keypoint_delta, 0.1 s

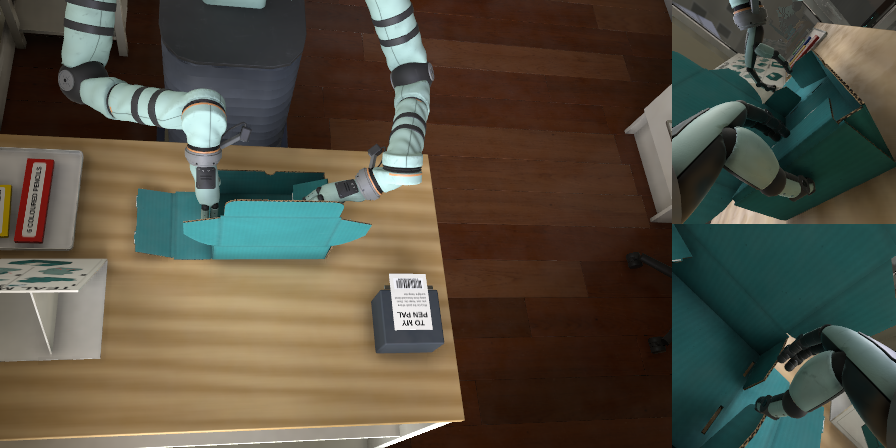R -25 1141 543, 1 100 -3, 7 -3 -100, 44, tips 13 11 105, 18 68 105, 3 67 105. L 190 1158 568, -28 95 -15, 91 31 27, 55, tips 13 -6 104, 18 -70 105, 4 -77 106. Base. Camera 1221, 18 89 42, 98 -19 0

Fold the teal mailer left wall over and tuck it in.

R500502499500499502500500502t500500500i500500501m500500500 L504500500488498497498496500t500498500i500502500m500500500 B500500500
